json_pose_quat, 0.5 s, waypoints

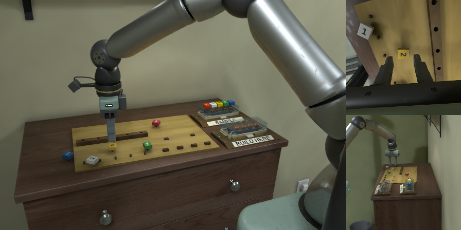R 457 411 65, 0 0 -100, 99 -17 0, 36. Base. Camera -296 517 433, 86 -33 -38, -35 -94 2
{"arm": {"position": [0.457, 0.411, 0.065], "rotation": [0.001, -0.764, -0.645, 0.001], "gripper": 0.036}, "base": [0.000, 0.000, 0.000]}

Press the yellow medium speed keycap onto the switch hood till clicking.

{"arm": {"position": [0.457, 0.411, 0.057], "rotation": [0.002, -0.778, -0.628, 0.001]}}
